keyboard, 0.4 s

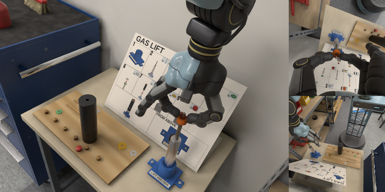R 134 385 384, 0 100 1, -91 -1 42, 16, tips 0 -22 158, 30 96 176, 0 17 160, -30 94 176. Camera 1393, 7 65 76, 99 -11 0

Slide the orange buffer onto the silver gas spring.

> a1 f47 x15
